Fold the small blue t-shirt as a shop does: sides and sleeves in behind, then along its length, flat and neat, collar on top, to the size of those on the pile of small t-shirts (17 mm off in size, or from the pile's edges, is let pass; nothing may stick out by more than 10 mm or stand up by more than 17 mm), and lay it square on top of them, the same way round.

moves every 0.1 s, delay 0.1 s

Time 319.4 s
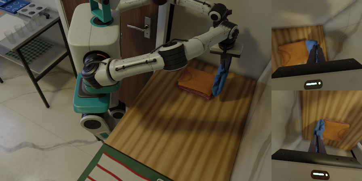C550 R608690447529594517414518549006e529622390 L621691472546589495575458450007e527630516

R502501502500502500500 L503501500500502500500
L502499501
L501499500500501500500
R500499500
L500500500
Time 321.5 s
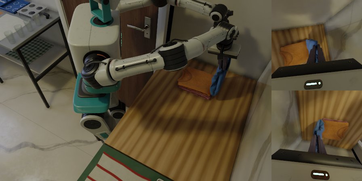C550 R606693449528594517416515553006e529622390 L620693473543590496575462446007e527632515

R496507501500499501500 L496507501501499502500
R496507501 L496508501501499502500
R496508501 L497509501502500502500
R497509501 L497509501502500502500
R498509501501500501500 L497508501501499502500
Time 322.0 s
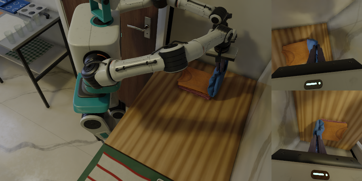C550 R604697449527595518416514552006e529623389 L618697474540592498577466446007e528633514

R498507501 L498506501501499502500
R499504501 L499505501
R499502500
hold
R500500500
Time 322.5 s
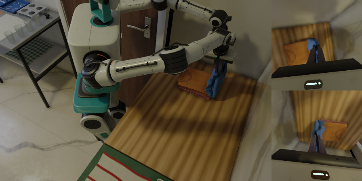C550 R603700450526595519416513552006e530624388 L617700474537593500579469447007e528635513

hold
hold
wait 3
R499500501 L499500500500500501500
R497501501 L497501501
R495502502500500501500 L495502502501500502500
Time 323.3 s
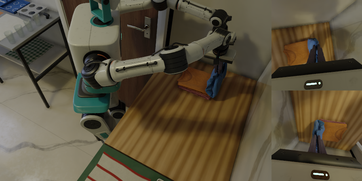C550 R603700450526595519415513552006e530624388 L617700474536593500579469447007e528635513

R494502503 L494502504501500503500
R493503505501499502500e499497501 L492503504501499503500e499496500
R492503505501499502500 L491504506502499503500
R490504506501499503500 L490504506503499504500
R490505506502499503500 L490505506503499504500
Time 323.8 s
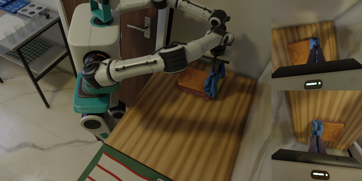C550 R599702452523595520415510551006e529623389 L613702477532595503581475447007e528634514

R490506505502499503500 L490506505502499504500
R490506505 L490506506502499505500
R490506507501500502500 L490506506502499505500
R491506506502500503500 L490507506502499504500
R490507506502499503500 L490508507503499504500
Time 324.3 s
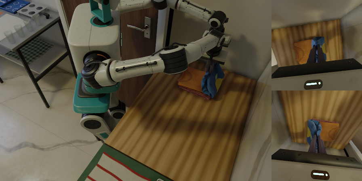C550 R594705456518596523414504550006e530624388 L608705480524597507584484448007e528634514

R490508506501499503500 L491508507503499504500
R490508507501499503500 L490508506502498504500
R490508507502499503500 L490508506502498505500
R491509506502499502500 L490509506503499505500
R491510505502499502500 L490510506503499504500
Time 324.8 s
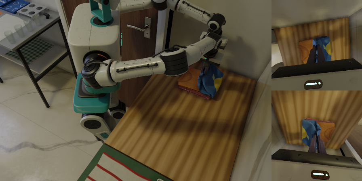C550 R588710459513596526413498549006e530626388 L602710483515598512586493449007e528636515

R490510505501499503500 L491510506502499504500
R491509506501500503500 L491509507502499504500
R492509506501500502500 L492508505502499504500
R493508505501499502500 L493507504502499503500
R495506503501499502500 L495506503502499502500
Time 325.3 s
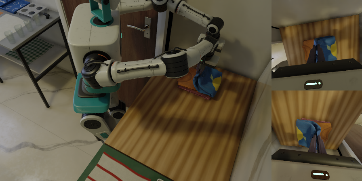C550 R584715462509595528412494548006e531629388 L597715487508598517587501451007e529638515

R497504502 L497504503
L498502501500500501500
R499500500
hold
hold
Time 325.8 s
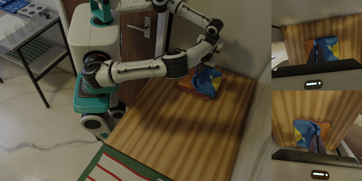C550 R582716463507595529412492547006e532630388 L596716487506598518587503451007e529639515

R499501500501500501500 L499501501
R498502501 L498502502501500501500
R496504502501500501500 L496504503501499502500
R494505503501500501500 L494505503501499502500
R493506504501500502500 L493506504502499502500e500499499
R493507505501499502500 L493507505502499503500e500500497
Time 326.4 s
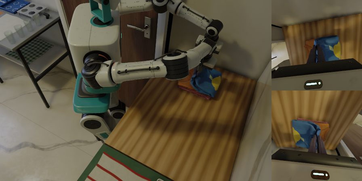C550 R581718464505595531412490547006e532631388 L594718488504598519588506452007e529640515

R492508505501499502500 L493508505502499503500
R492508505501499502500 L492508505502499503500
R492508505501499502500 L492508505502499504500
R493508505502499502500 L493508505502499503500
R493508504502500502500 L493509504502499503500
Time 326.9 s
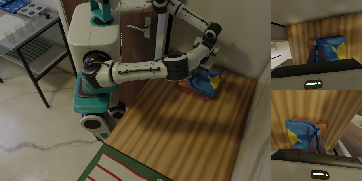C550 R577722467501595533412486546006e533633388 L590722491498597523588513454007e529641514

R494508504501500502500 L493509504502499503500
R494509504501499502500 L493509503501500503500
R494509504501499502500 L494509504501500503500
R494509503501500502500 L495509504501499503500
R494509504501500502500 L495509503502499502500
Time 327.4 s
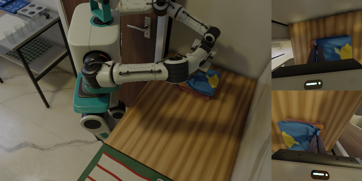C550 R573727469497594535412481544006e533637389 L587727493492596526588519455007e530645514

R494510503 L494509503502499502500
R495509503501500501500 L494510503501499502500
R496509503501499501500 L495510503501500502500
R496509503501499502500 L496509503501500502500
R496509502 L497508502501499502500
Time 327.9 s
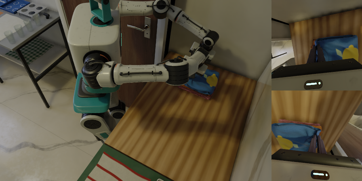C550 R570732471495593536412478543006e534640389 L584732495488595528587523457007e530648514

R497507502 L497507502501499502500
R498505502 L498505502
R498504501 L499503501
L499502501501500500500
hold
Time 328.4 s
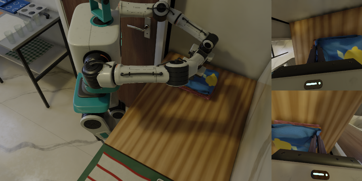C550 R569736472493593537413477543006e535642390 L583736496485595529587526458007e530651513

hold
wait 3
R502498499 L502498499499500500500
R503496498 L503496498499501499500
R504493497 L504494497499501498500
R506492496499500499500 L506491496498501498500
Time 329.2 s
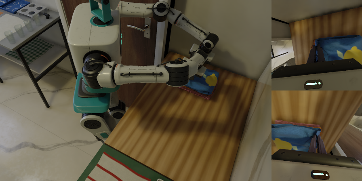C550 R569735471494593537413477543006e535642390 L583735496486595529587526458007e530651513

R508489495498501498500 L509489495498501497500
R510487494498501497500 L510488495498501496500
R512486493498501497500 L511486493497501495500
R513485492498501496500 L513483492496501494500
R514483492498501496500 L514483491496502494500
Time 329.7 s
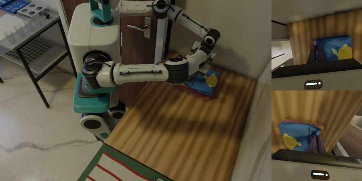C550 R574729468498594534412482545006e534638389 L588729493493597525588518455007e530647514

R514483491498501496500 L514483491497502494500
R515483491498501496500 L514483491497502494500
R515483490498501497500 L515483491496502493500
R515484490498501497500 L515484491496502493500
R515484491498501496500 L515484491496502493500
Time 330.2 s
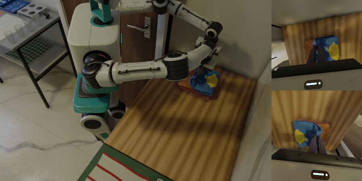C550 R582719463505595531412490547006e532632388 L596719488506598518587504451007e529641515

R516484490497501496500 L516483490496502494500
R515484490498501496500 L516484490496501494500
R515485491498501496500 L515485490497502493500
R516485490498502496500 L516485491497502493500
R515485491498501497500 L516485491496502493500
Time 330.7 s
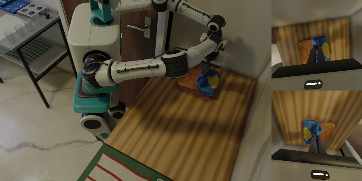C550 R590710458513596527413498549006e531628388 L604710482518598511585490449007e529638515

R516485491498501497500 L516486490496502493500
R515486491498501496500 L515486491496501494500
R515487491498501496500 L515486491496501494500
R515488490498501497500 L515487491497502493500
R514488491498501497500 L514488490497502493500
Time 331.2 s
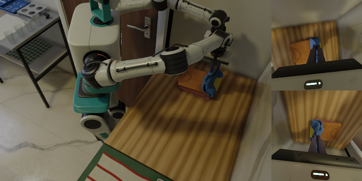C550 R599703453519595523414505550006e530625388 L613702477530595503582476448007e528636514

R514488492498501497500 L513488491497502494500
R513489492498501497500 L513489492497502494500
R512491493499501497500 L513491493497501495500
R510493494499501497500 L511492494497501496500
R508494495 L508494494498501496500
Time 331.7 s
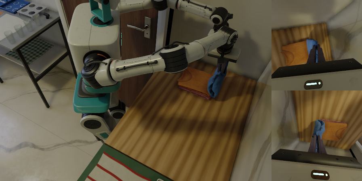C550 R606696448525595519415512552006e530624390 L620696473540591497577464447007e528636513

R507495496499500499500 L506495496498501497500
R505497497499500499500 L505496497499501498500
R504498498 L504498498499500498500
L502499499
hold
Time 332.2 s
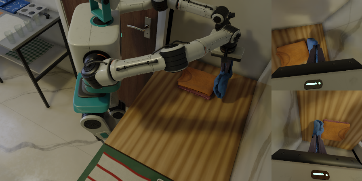C550 R610694446527595518416514552006e530624391 L623694470545589494574459447007e528636513

hold
hold
hold
hold
R500501499 L500501500
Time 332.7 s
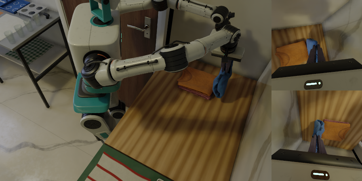C550 R610694446527595518416514552006e530624391 L623694471545589493574459447007e528636513

R499502500 L500503500
R499504500 L499505500501500501500
R499505500 L499505500
R499506500 L499506500e500500498
R499506501 L499506501500500501500e500500498
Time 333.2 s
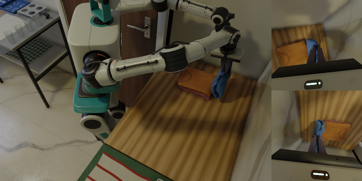C550 R609696446527595518416514552006e530625391 L623695470544589494574460446007e528637512

R499506501 L498505500500500501500
R499505500 L498506499
R498506500 L499507500501500501500
R499506501 L499506501
R499505501 L499504500
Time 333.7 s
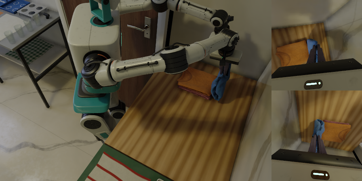C550 R609699446527595518416514552006e530626390 L622699471543590495575461446007e528637511

R499503501 L500502500500499500500
L500501500
hold
hold
hold
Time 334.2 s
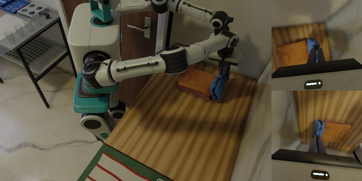C550 R608701446527595518416514552006e531626390 L622700471542590495576462447007e528638511

hold
L500500500
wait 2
R498499501 L498500501501500501500
R496499502500500499500 L496500502
R495500503500500500500 L495501502501500502500
R494501504 L494502504502499502500
R492503505501499502500 L492503505502499503500
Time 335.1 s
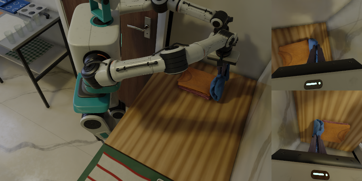C550 R607701447527595518416514552006e530625389 L621701472540591497577465446007e528638512

R490503505 L491503506502499504500
R490504506502500502500 L490504506502499505500
R490504506502500502500 L489505506502499505500
R489505506501499503500 L489505507502499504500
R489505507501499503500 L489505507503499504500
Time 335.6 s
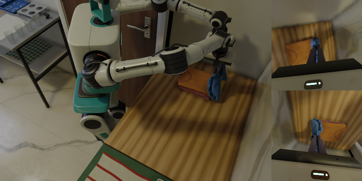C550 R601703450523595521415510551006e530625388 L615703475533594501580473447007e528637512

R489506507502499503500 L489506508503498505500
R489506506 L489507506503498505500
R489507506501499502500 L489507506502499504500
R490507507501499503500 L489507507502499504500
R489508508502499503500 L489507508503499505500
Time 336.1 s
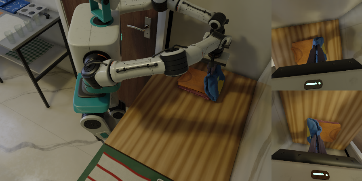C550 R595706454518595523414505550006e530626387 L609706479526596507583481448007e529637514

R489508507502499503500 L489508507503499505500
R490508506502500503500 L489508506502499504500e501499501
R489509507501499503500 L489509507502498504500e501499500
R489509507501499503500 L490509507503498505500
R489509507502499503500 L489510507503499505500
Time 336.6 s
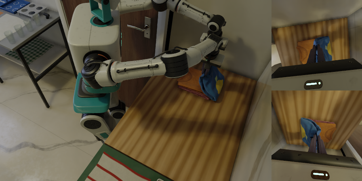C550 R589711458513596526413498549006e531628387 L603711483517598512586491449007e529638515

R490510506 L490509507502499504500
R490510506501499502500 L490509507502499504500
R491508505501499503500 L491508506502499504500
R493507504 L493507504502499503500
R496505503501500501500 L495506503
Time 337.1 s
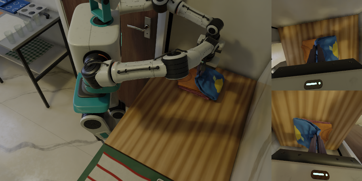C550 R584716461508595529412493547006e532630387 L598716486509598516587500451007e529640515

R496504502501500501500 L496504503501500501500
R498502501
hold
hold
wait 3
R499501501 L499501500500499501500
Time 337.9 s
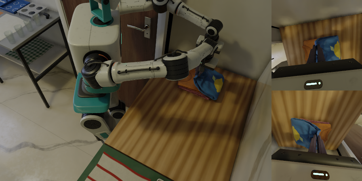C550 R583717462507595530412492547006e532631387 L597717487508598517587502451007e529640516

R497502502500500501500 L498503500
R496503502 L497504501501499501500
R496503502501499501500 L496504503501500502500
R495504503501499501500 L495505503501500502500
R495505503501500501500 L494506504501499502500
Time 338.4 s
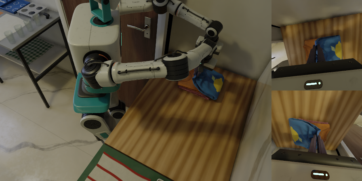C550 R581719463505595530412490547006e532632388 L595719488505598518587504452007e529641515

R494507504501500502500 L493507504502499503500
R493507504 L493507504502499503500
R493507504501499501500 L493507504502499503500
R493508504501499502500 L493507505502499503500
R493508504 L494508504501500503500
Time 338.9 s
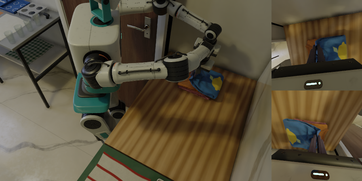C550 R578722465503595532412487546006e533633388 L592723490500598522588510454007e530643515

R494507503501500501500 L494508504501500503500
R494507503501499501500 L494507504501499503500
R494508503501499502500 L494507503502499502500
R494508504 L494508503502499502500
R495508503501500501500 L494508504501499502500
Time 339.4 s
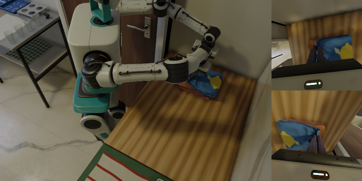C550 R574727467500594533412484545006e533636388 L588727492495597524588516455007e530646515

R495507503501500501500 L495508504501499502500
R495507503 L495508503501500503500
R495508503500500501500 L495508502501500503500
R495508502500500502500 L496507503501499502500
R496508502 L496507503502499502500
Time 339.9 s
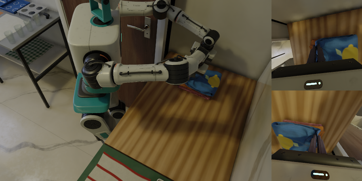C550 R572731469498594534412482545006e534638389 L586731494490596526588520456007e530649515

R496507502501499501500 L496508503e500501496
R496508502 L496508503501500501500e500500499
R496508503501500501500 L497507502501500502500
R496508503 L497508502
R497507502 L497507502501499501500
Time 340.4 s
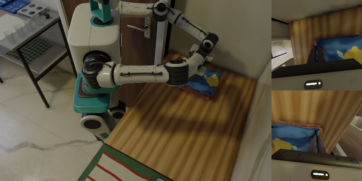C550 R569736470496593535412479544006e534641389 L584736495487595528587524457007e530651513

R497506501 L497507503501499501500
R497506501500499501500 L497506502
R498505501 L498506502501500501500
R499504501 L499505502
R499504501 L498505501
